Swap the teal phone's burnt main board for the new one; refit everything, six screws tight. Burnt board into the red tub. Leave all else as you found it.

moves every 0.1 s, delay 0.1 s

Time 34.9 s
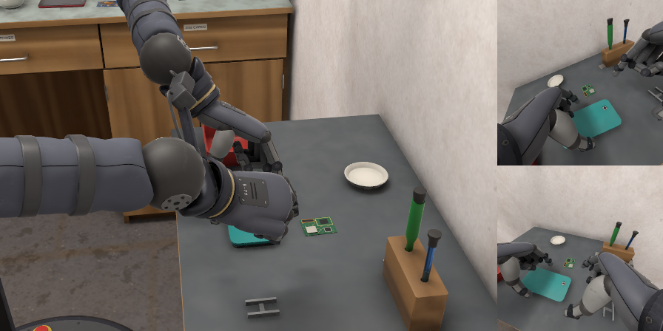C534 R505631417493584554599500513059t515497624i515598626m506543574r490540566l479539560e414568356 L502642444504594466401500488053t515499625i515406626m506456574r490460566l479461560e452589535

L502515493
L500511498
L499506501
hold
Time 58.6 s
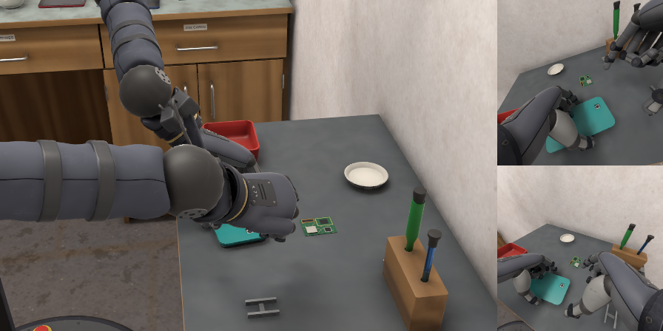C534 R504632419485584552596500528059t515497624i515597625m506544574r490540566l479539559e418568357 L498649441509594467404500473047t516495625i515410625m506456574r490459566l479461559e447591527

Lt499500500i500503500
Lt499496500i500507500m500500498r500500498l500500499
Lt500491500i501511500m500500497r500500497l501500497
Lt500488500i501511500
Lt500487500i501512500m500500497r500500497l501499497
Lt500487500m500500497r499500497l501499497
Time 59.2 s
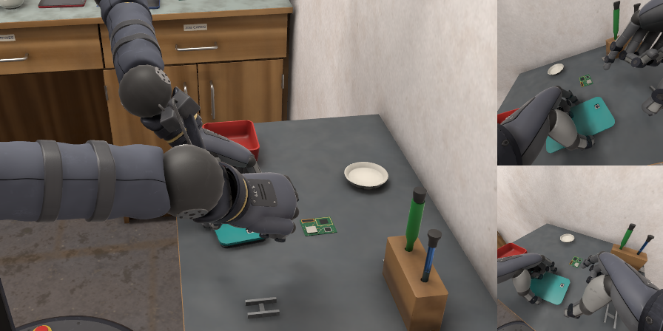C534 R504632419485584552596500527059t515497624i515597625m506544574r490540566l479539559e418568357 L498649441509594467404500473046t516495625i515413625m506456572r491460564l479461557e447591527

Lm500500497
Lm500500497r500500497l500500498
Lm500500497l500500498
Lm500500497r500499497l500500498
hold
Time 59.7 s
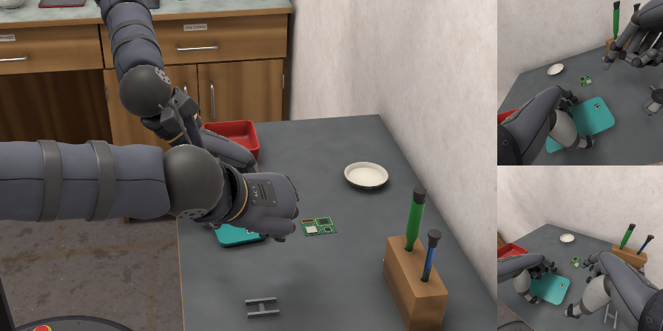C534 R504632419485584552596500527059t515497624i515597625m506544574r490540566l479539559e418568357 L498649441509594467404500473046t516495625i515413625m506456567r490460560l479460553e447591527

Lm500500497r500499498l500499498
hold
Lm500499498r500499498
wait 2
L502499500500501500500
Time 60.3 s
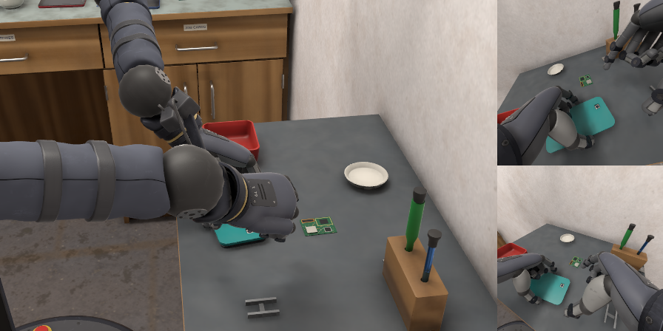C534 R504632419485584552596500527059t515497624i515597625m506544574r490540566l479539559e418568357 L498649441509594467404500473046t516495625i515413625m506455563r490458556l479459551e447591527

L503497500500503500500
L505497500500504499500
L506498500500505499500
L507499500500506500500
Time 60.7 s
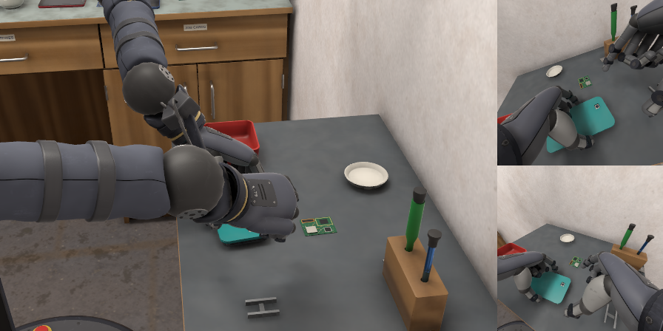C534 R504632419485584552596500527059t515497624i515597625m506544574r490540566l479539559e418568357 L499648441508594467403500476046t515495625i515413625m506455563r490458556l479459551e448590528

L507498500500506500500
L507498500500506500500
L506498499500505500500
L504499500500503500500
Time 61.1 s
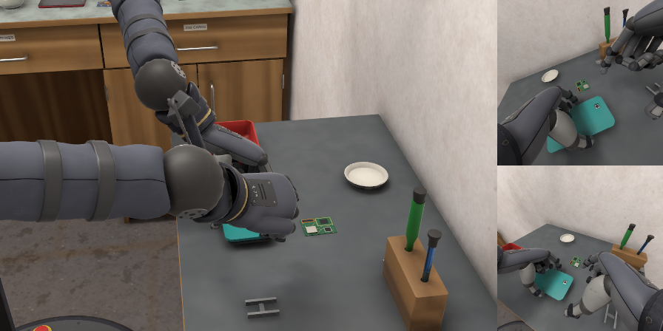C534 R504632419485584552596500527059t515497624i515597625m506544574r490540566l479539559e418568357 L502648441505594466401500485046t515495625i515413625m506455563r490458556l479459551e451589530

hold
hold
L500499500
hold
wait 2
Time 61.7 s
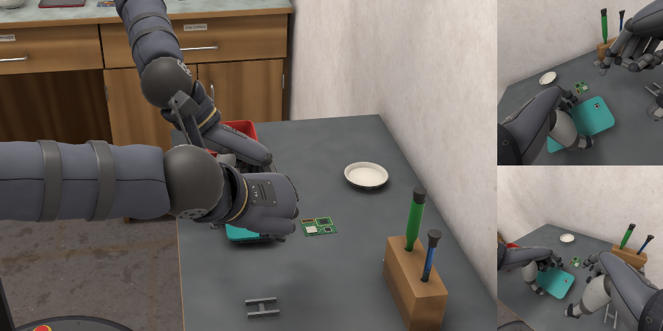C534 R504632419485584552596500527059t515497624i515597625m506544574r490540566l479539559e418568357 L503648441504594466401500487046t515495625i515413625m506455563r490458556l479459551e452588530

Lt502487500i500512500r499499499l500499500
hold
hold
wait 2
R499507506500503500500t500501500 L500500500t500484499i501515499
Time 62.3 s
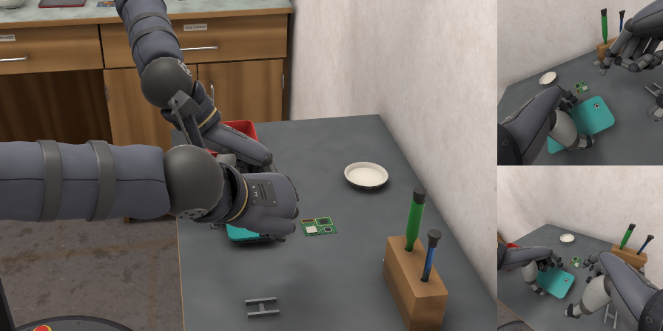C534 R504632419485584552596500527059t515497624i515597625m506544574r490540566l479539559e418568357 L503648441504594466401500487046t516495625i515413625m506455563r490457556l478458551e452588530

R499514512500505500500 L500501500t501474498i502525498r500500501
R499518515500506500500 Lt501469496i503530496
R499517514500506500500 Li503530496
R499517514500506500500 Lr500500499
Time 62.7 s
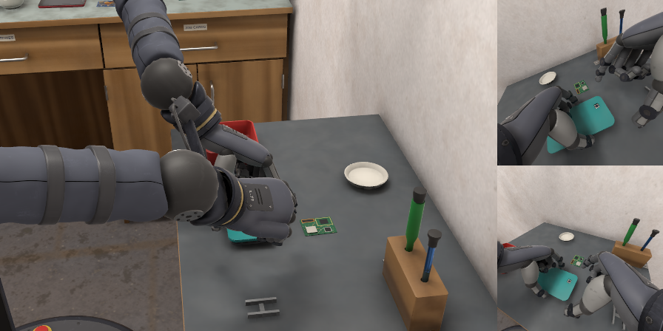C534 R504638423489584553598500521058t515498625i515597625m506544574r490540566l479539559e418573361 L503648441505594466401500487045t516494625i515413625m506455563r490457557l478458551e452588530

R499517514500506500500
R499517513500505500500
R499516510500504500500
R500513506
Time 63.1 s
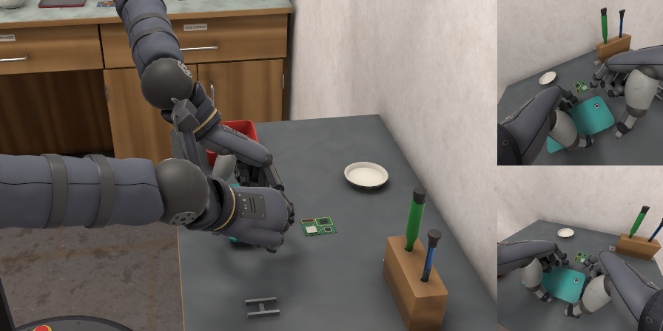C534 R504645428492584554599500514058t515498625i515597625m506544574r490540566l479539559e417577365 L503648441504594466401500487044t515494625i515413625m506455563r490457556l478458551e452589530

R500510502
R500505500500501500500
hold
hold
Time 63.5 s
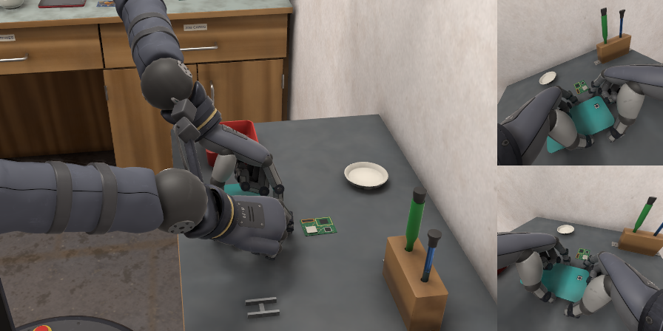C534 R504649430494584554599500511058t515498625i515597625m506544574r490540566l479539559e417579368 L503648441504594466401500487044t515494625i515413625m506455563r490457556l478458551e452588530

hold
Rt500508500i500490500
Rt500511500i500488500
Rt500502500i500498500
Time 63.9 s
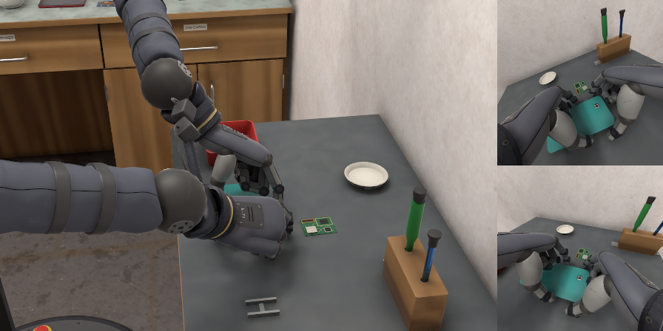C534 R504649430494584554599500511048t516503625i515589625m506544574r490540566l479539559e417579368 L503648441504594466401500487044t515494625i515413625m506455563r490457556l478458551e452588530

Rt500506500i500494500m500500499r500500499l500500499
Rt499508500i500491500m500500497r500500497l501500497
Rt500509500
Rt500510500i501491500m500500497r500500497
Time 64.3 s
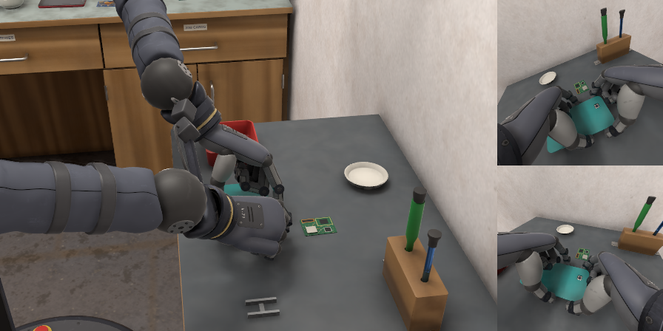C534 R504649430494584554599500511045t516505625i515586625m506544572r490540563l479539557e417579368 L503648441504594466401500487044t515494625i515413625m506455563r490457556l478458551e452588530

Ri501491500m500500497r500500497l501500497
Rm500500497
Rm500500497r500500497
Rm500500497r500500497l500500498
hold
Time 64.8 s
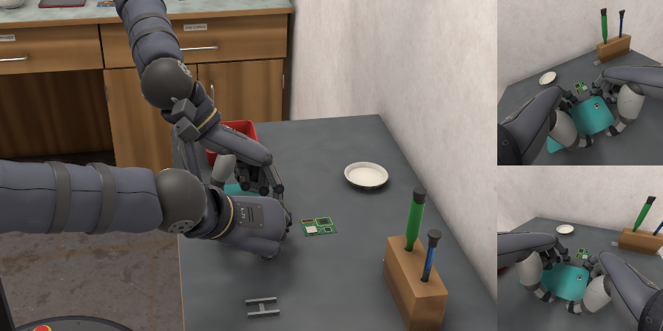C534 R504649430494584554599500511044t516506625i515586625m506544568r490540560l479539554e417579368 L503648441504594466401500487044t515494625i515413625m506455563r490457556l478458551e452588530

Rm500500497r500501498l500501498
hold
hold
Rm500501498r499501499l500501499
hold
hold
Rr500501499l500501499
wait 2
Rr500502499 Lt501484499i501516499
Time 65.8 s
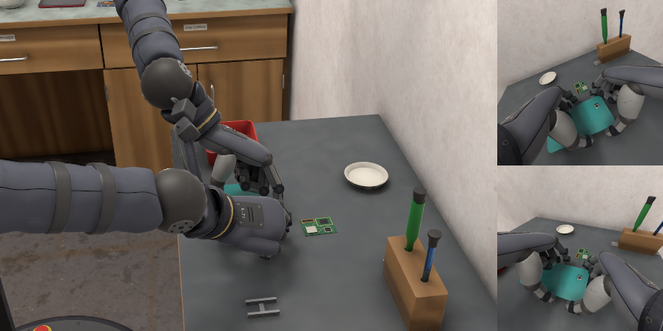C534 R504649430494584554599500511045t516506625i515586625m506545563r490543556l478542551e417579368 L503648441504594466401500487045t515494625i515413625m506455563r490457556l478458551e452588530

Lt500501500i500501500
Lt500502500i500498500
Lt500502500i500497500
Lt500503500i500497500
Lt500507500i500492500m500501503r500501502l500501501
Lt500515499i500485499m500500506r500503503l501503503
Lm500500506r500502506l500501504
Lm500500506r500501504l500501503
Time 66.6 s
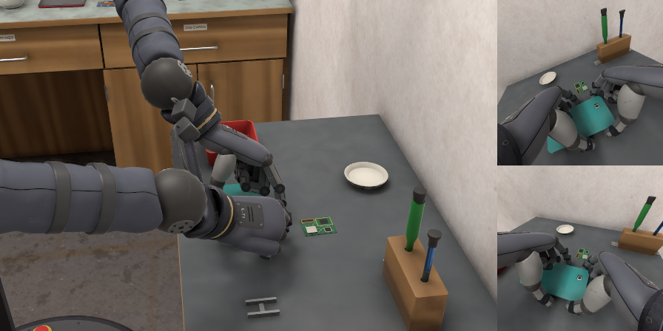C534 R504649430494584554599500511045t516506625i515586625m506545563r490543556l478542551e417579368 L503648441505594466401500487060t515504625i515402625m506456566r490459557l478459552e452588530

Lm500501505r500500503l500499504
Lm500501504r500500502l501501504
Lm500500503r500500502l501501504
Lr500500502
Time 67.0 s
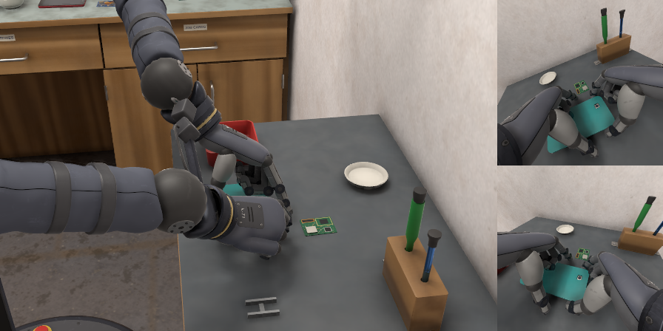C534 R504649430494584554599500511045t516506625i515586625m506545563r490543556l478542551e417579368 L503648441505594466401500487071t515512623i515395624m506457573r490460562l478460557e452588530

Lr500500502
Lr500500502
Lr500500502
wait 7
L500490502
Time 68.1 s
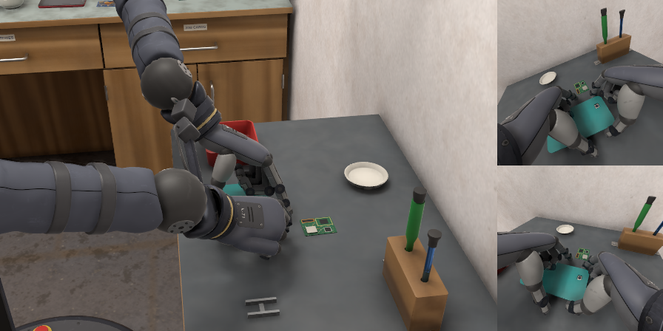C534 R504649430494584554599500511045t516506625i515586625m506545563r490543556l478542551e417579368 L503648441505594466401500487071t515512623i515395624m506456574r490460566l479461559e452588530

L501481503500500501500
L502478502499500503500e510494507
L503481499499501507500e512493502
L506488496500501511500e513493495
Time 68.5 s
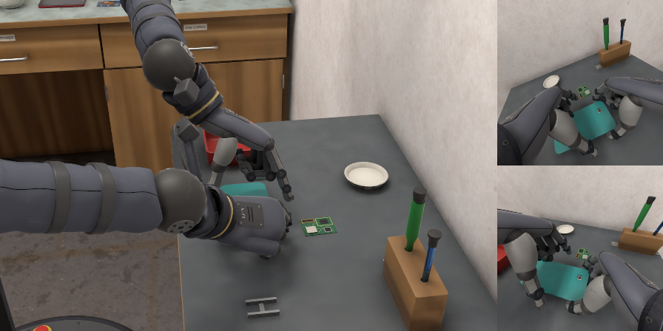C534 R504649430494584554599500511044t516506625i515586625m506545563r490543556l478542551e417579368 L503641441502594466401497487071t515512623i515395624m506456574r490460566l479461559e454587532

L507494492500501515500e514492489
L507497490499501516500e514491486
L507498490499501516500e513490485
L507498491499500516500
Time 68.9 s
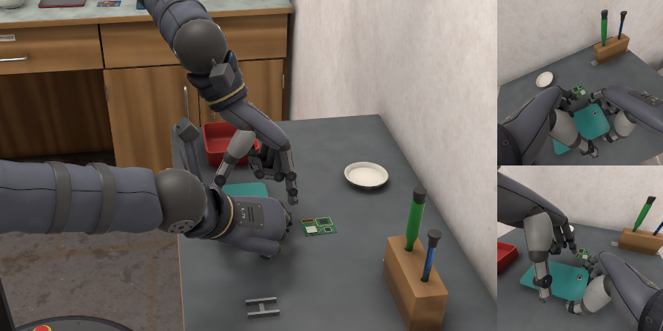C534 R504649430494584554599500511045t516506625i515586625m506545563r490543556l478542551e417579368 L506638437478591465404473489071t515512623i515395624m506456574r490460566l479461559e461583527

L506498492499500515500
L504498494499501509500
L502499498500501503500
hold
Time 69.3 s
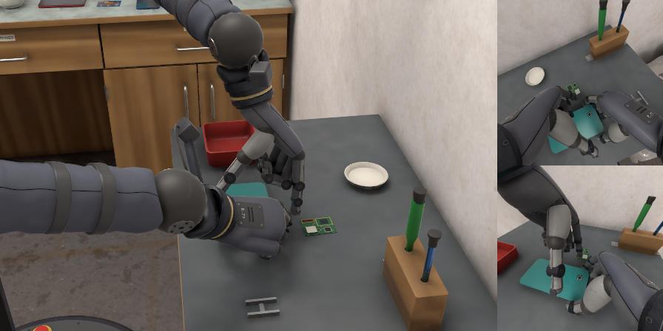C534 R504649430494584554599500511045t516506625i515586625m506545563r490543556l478542551e417579368 L507637435465587465409460490071t515512623i515395624m506456574r490460566l479461559e464580522

hold
hold
Lt514491502i501494498m500500505r500500501
Lt543466499i504485494m499492528r500501513l500499503
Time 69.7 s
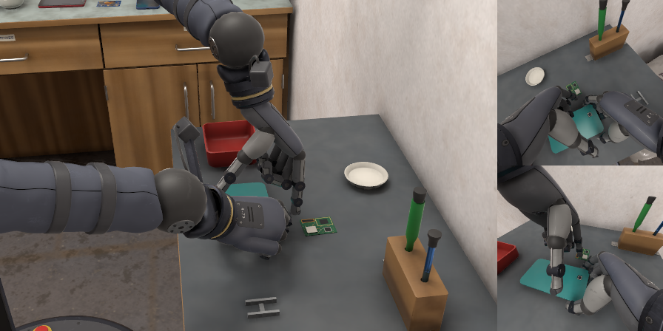C534 R504649430494584554599500511044t516506625i515586625m506545563r490543556l478542551e417579368 L507637435465587465409460490071t516512623i515395624m506456574r490460566l479461559e464580522

Lt559436482i508472483m497452550r497477546l497494526
Lt544414462i509468476m498407534r492427549l488463545
Lt502413452i508476480m499404504r493396517l479428529
Lt486433460m500437481r495415487l481427504
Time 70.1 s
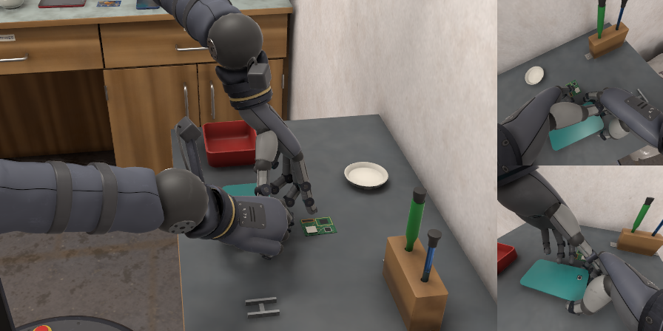C534 R506648429494583555599500510044t515506625i515586625m506545563r490543556l478542551e417579368 L505638435464587466409459491064t577458609i523366608m504392627r485420620l470446597e464580522

Lt485451472m501477485l493454487
Lt485468484i498506505m500501500r500491492l500485491
Lt476478492i492532521m499537517r501516512l502499499
Lt468491495i490565525m500585505r504570519l507533513
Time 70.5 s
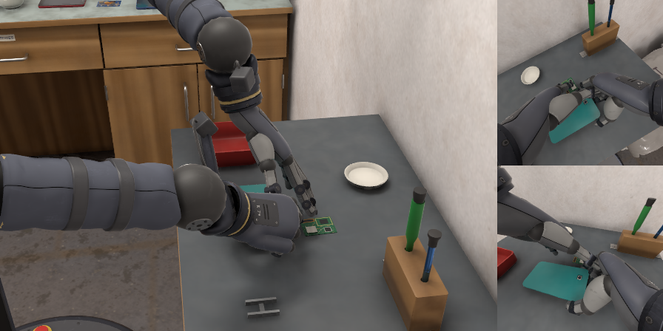C534 R507647429489582556599505513044t515506625i515586625m506545563r490543556l478542551e421578367 L503638435465588467408461496054t578436599i523371612m504362614r483359602l459384592e463581524

Lt458504490i494573515m502594470r507599487l515570498
Lt456524482i498554502m503565451r507581453l516572471
Lt468521481m502524464r504538453l507544458
Lt484518492i500506499l504513469
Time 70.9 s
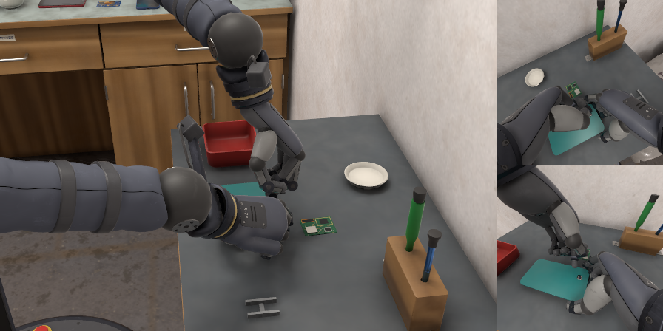C534 R504649430492583555599502512044t515506625i515586625m506545563r490543556l478542551e418579368 L507637435465587466409460491000t533443588i517446626m506455584r490459582l472458582e464580522

Lt492507495i500502499m500501495r500501493l504501491
L500501500500499501500i500503499r500500495l502500496
L500505497t498501497m500500496
L501510494i500502499e503497494
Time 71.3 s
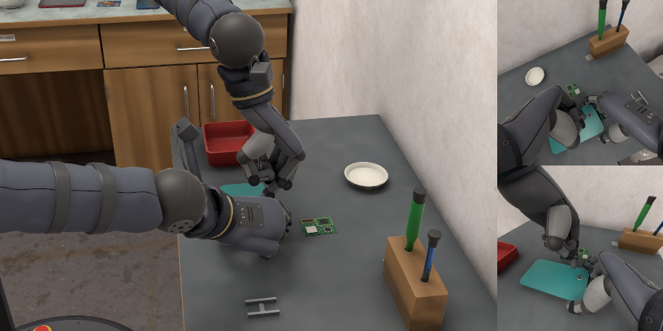C534 R504649430494584554599500511044t515506625i515586625m506545563r490543556l478542551e417579368 L507638435465587465409459490000t522455581i517451625m506457575r490460567l478461561e464580521

L501512493i500501500l500500499e506495493
L501512494e505494493
L501510495i500501500e504495494
L501509496i500501500e504496495
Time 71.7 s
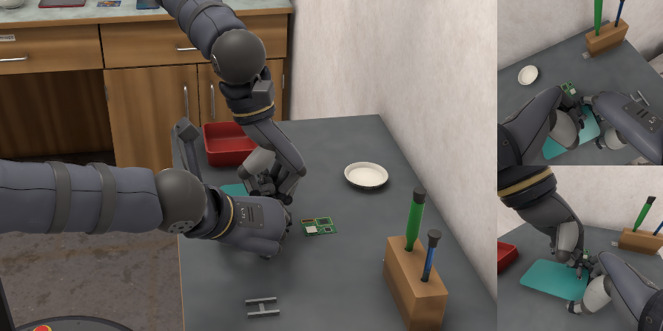C534 R504649430494584554599500511044t516506625i515586625m506545563r490543556l478542551e417579368 L507643432465587465409459490000t521456580i517452625m506457574r490460567l478461560e466578518

L501505498
hold
hold
L499502501
L499504502e503498502
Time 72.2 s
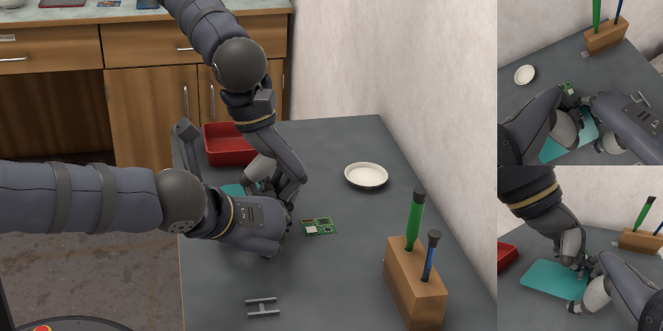C534 R504649430494584554599500511044t515506625i515586625m506545563r490543556l478542551e417579368 L507644431465587465409459490000t521456580i517454624m506457574r490460567l478461560e466577517

L500503502
Li500498501
hold
hold
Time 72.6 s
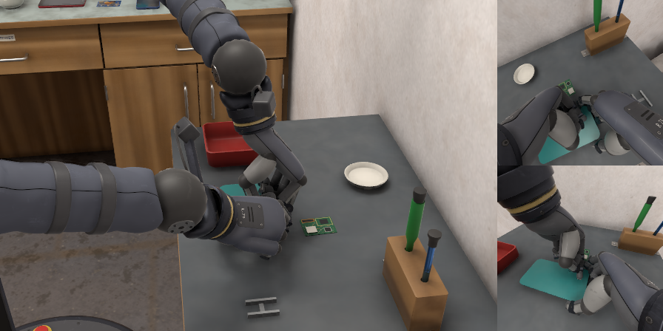C534 R504649430494584554599500511044t515506625i515586625m506545563r490543556l478542551e417579368 L507645432465587465409459490000t521456580i518453624m506457574r490460567l478461560e467577518

L500501500
L500502500e503497501
Li499498501e504496501
Rt499509500
Li499497501
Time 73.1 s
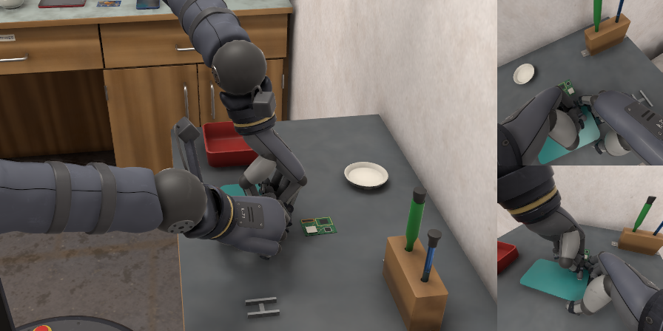C534 R504649430494584554599500511044t516506625i515586625m506545563r490543556l478542551e417579368 L507646432465587465409459490000t521456580i518454624m506457574r490460567l478461560e468576518

Li499496501
Rt499513500i501487500r500500501l500500501
Rt500524498i502477498m500500502r500499502
Rt501536494i503465494m500500501r500499501
Rt501537493i503465493
Rt501538493i503465493m500500499r499501499
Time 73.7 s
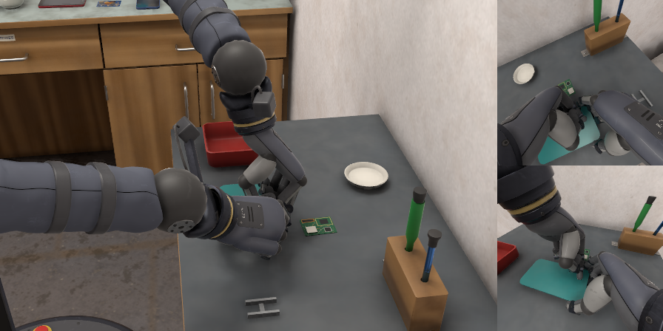C534 R504649430494584554599500511043t515507625i515584625m506545564r490542557l478542551e417579368 L507646432465587465409459490000t521456580i518455624m506457574r490460567l478461560e468576518

Rt501536493
Li499494502
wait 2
L500503501i498492502
L500504501e502498500
Le503497500
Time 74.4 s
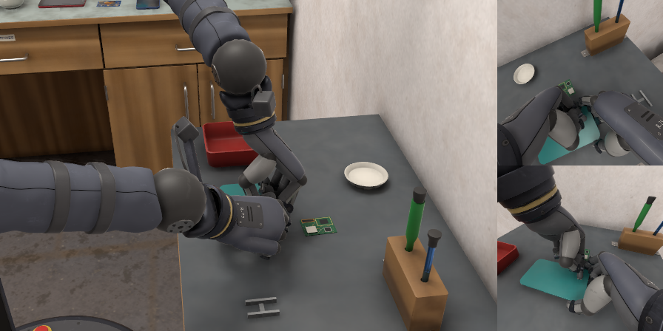C534 R504649430494584554599500511042t515508624i515584625m506545563r489543556l478542551e417579368 L507646432465587465409459490000t521456580i518454624m506457574r490460567l478461560e468576518

hold
hold
R501499500 L500504501
L500505501e503498500
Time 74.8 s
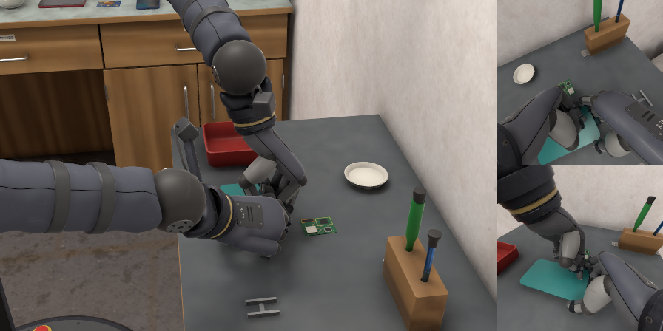C534 R504649430494584554599500511042t515508624i515584625m506545563r489543556l478542551e417579368 L507646432465587465409459490000t521456580i518455623m506457574r490460567l478461560e469575518

L500505501
Rt502535494i504466493l500500499
Lt500499500i498490503
Li498489503
hold
L500506501i498488503
R500498500 Le502498499
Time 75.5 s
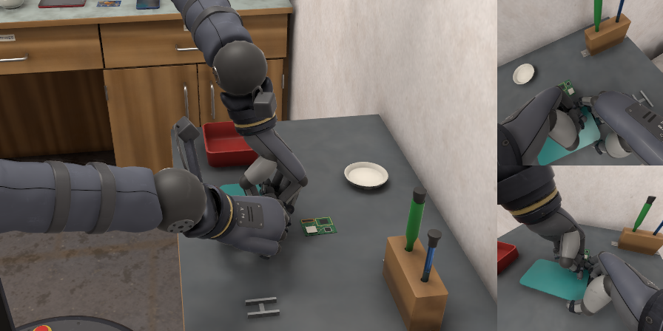C534 R504649430494584554599500511042t515508624i515584625m506545563r489543556l478542551e417579368 L508646432465587465409459490000t521456580i518456623m506457574r490460567l478461560e470574518

L499506501
Li497487504
Li497486504
Li497485504
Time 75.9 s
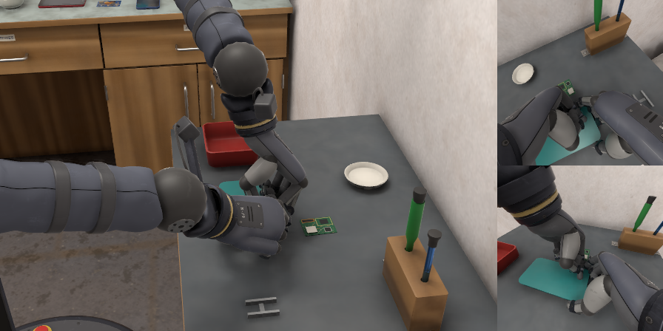C534 R504649430493584554599501511042t514508624i515584625m506545563r489543556l478542551e417579368 L508646432465587465409459490000t521456580i518456623m506457574r490460567l478461560e471573518

L500505501i497482504
L500506501e501498499
L501507502i497482504e503497499
Le501498499
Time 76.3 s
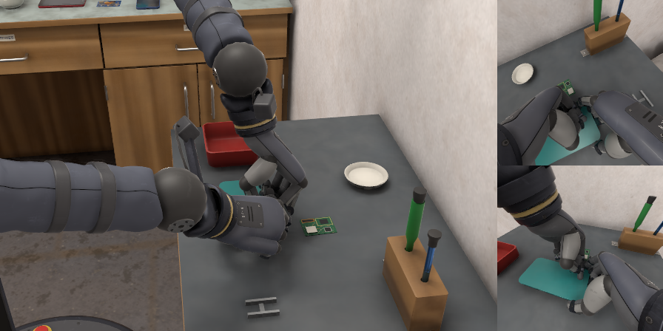C534 R504649430493584554599501511042t514508624i515585625m506545563r489543556l478542551e417579368 L508646431465587465409459490000t521456580i518455624m506457574r490460567l478461560e471573518

hold
hold
hold
R501497499 L501507502i497481504
L501508503
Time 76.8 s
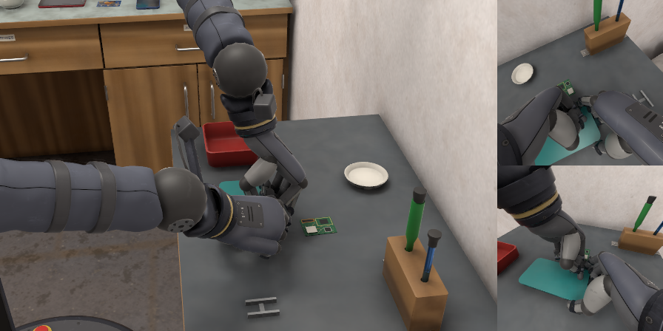C534 R504649430493584554599501511042t514508624i515585625m506545563r489543556l478542551e417579368 L508647432465587464409459490000t521456580i518456623m506457574r490460567l478461560e472572518

L501508503
hold
hold
Rt503532495i503468494 L501505503i497481504
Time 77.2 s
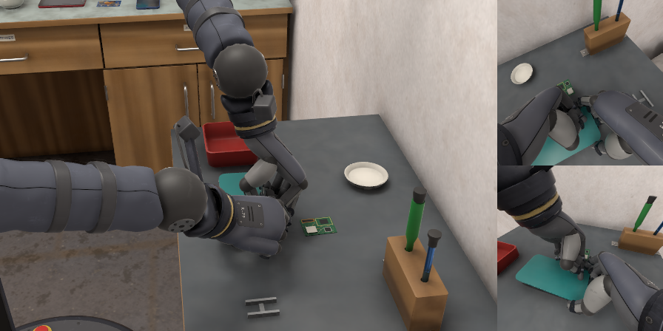C534 R504649430493584554599501511042t514508624i515585625m506545563r489543556l478542551e417579368 L508647431465587464409459491000t521456580i518456623m506457574r490460567l478461560e472572518

R500498500t502528496i502472495 L501503503
R500499499t502526497i502475496 L501502503
R500500499t502524498i502477497 L502501503
Rt502522498i502478498 L502497503i497482504
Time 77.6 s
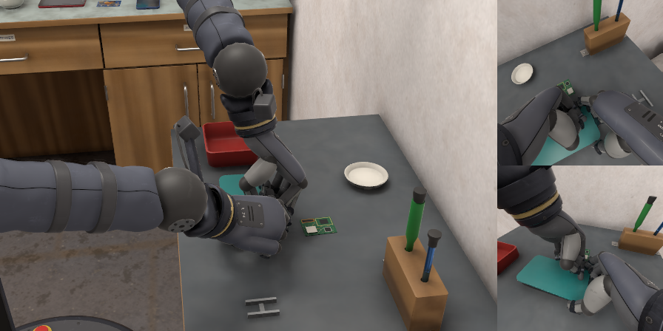C534 R504649430493584554599501511042t514508624i514585625m506545563r489543556l478542551e417579368 L508646431465587464409459491000t521456580i518455624m506457574r490460567l478461560e472572518

Rt502520498i502479498 L502494503
L502491503
Rt501518499i502479498 L502489502
Ri502480498 L501491501
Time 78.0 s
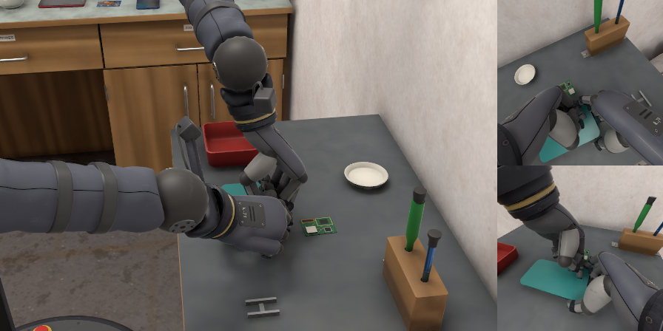C534 R505649430494584555599500511042t514509624i515586625m506545563r489543556l478542551e417579368 L508644432465587465409459490000t521456580i516447626m506457574r490460567l478461560e473572520

Li499498500
L500499500i501507498
Li501509498
Rt501514499i501486499 L500498501i501506498
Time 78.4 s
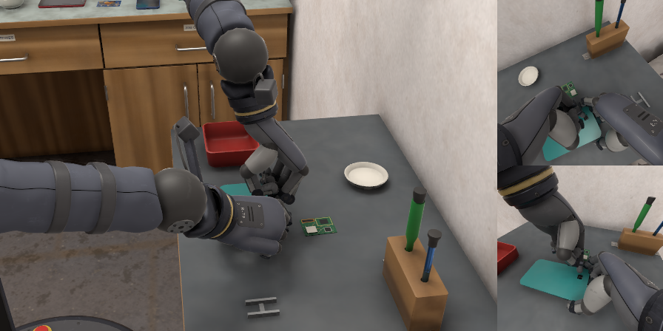C534 R504649430494584554599500511042t514507624i515585625m506545563r489543556l478542551e417579368 L508642432465587465409459490000t521456580i517449625m506457574r490460567l478461560e473571521

Rt500505500i500495500 L499488509
Rt500499500i500501500 L497477519500500498500
Rt500498500i500502500 L494475532500500494500i500501500e506496542
Rt499497500i500503500 L489479542500500491500i500502500e501497551
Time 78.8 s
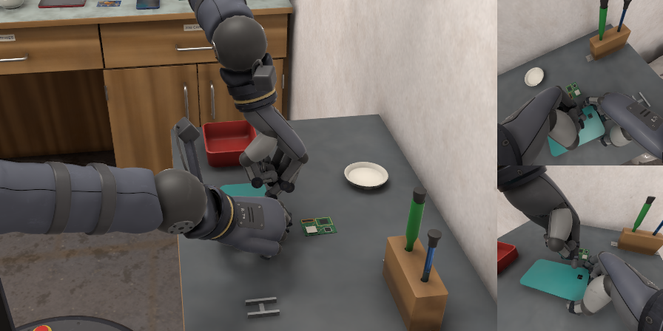C534 R504649430494584555599500511045t515506624i515587625m506545563r489543556l478542551e417579368 L507635438467588465408462490000t521456580i517452624m506457574r490460567l478461560e475570531

Rt499496500i500503500 L487483549501500488500i500501500e494499556
Rt500487500i500512500m500499505r500498503l501499504 L485485552501500486500i500499500e488498556
Rt500485499i500514500m500498507r500499503l500499503 L485486552501500486500e484496556
Rm500498508r500498506l501498506 L485486552500500486500i500499500e481494554
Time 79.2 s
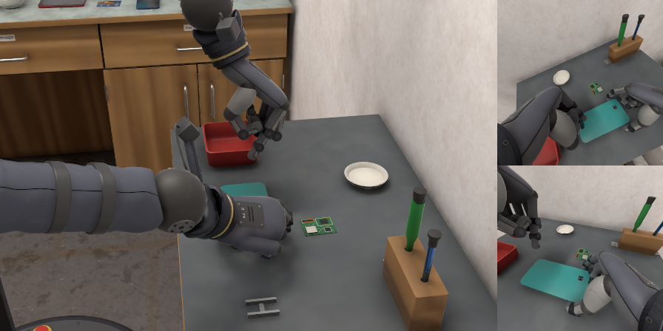C534 R504649430494584554599500511052t514501625i515592625m506544564r489543557l478541551e417579368 L504629456482592466403477489000t521456580i517453624m506457574r490460567l478461560e473570549

Rt501497500i500503500m500500506r500499503l500499502 L486487552501500486500e478493552
Rm500501504r500500502l501498503 L486488548501500487500i500498501e476491547
Rr500500502l501499503 L491492530500500492500
Rt500501500 L496497511500500497500
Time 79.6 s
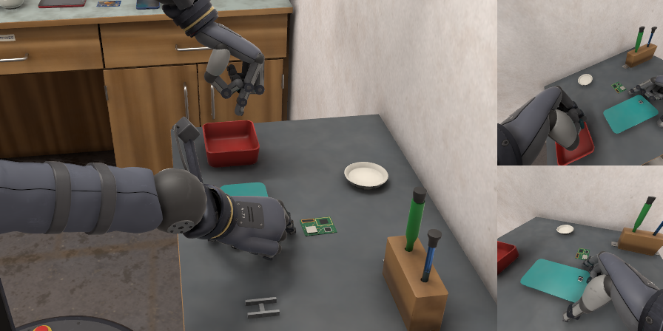C534 R504649430494584554599500511067t515491624i515602625m506543573r490541562l478539556e417579368 L499623478501594466401497489000t521456580i518454624m506457574r490460567l478461560e464567571

Rm500500501r500500502
Rr500500502l500500501
hold
hold
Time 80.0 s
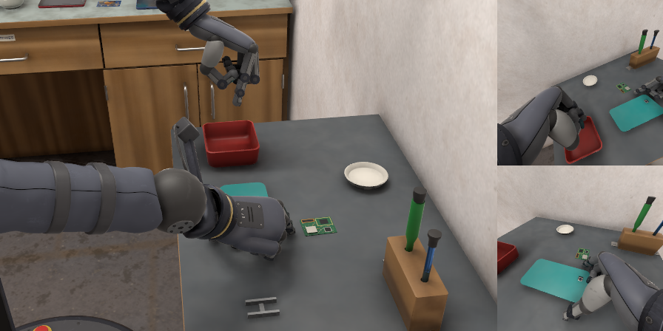C534 R504649430494584554599500511066t515492624i515602625m506544574r490541564l479539559e417579368 L498622481504594466401500489000t521456580i518452625m506457574r490460567l478461560e463566574

Rr500499501
R499499501l501501501 L500500500
hold
hold
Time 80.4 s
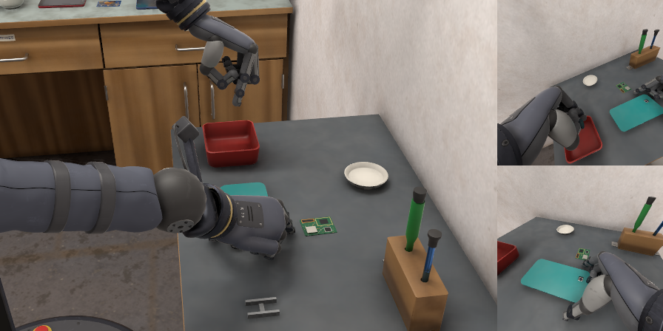C534 R504649430494584554599500511066t515492624i515602625m506544574r490540566l478539559e417579368 L498622481504594466401500489000t521456580i518452625m506457574r490460567l478461560e463566574

hold
hold
R499490504497500499500
R499481507493499499500
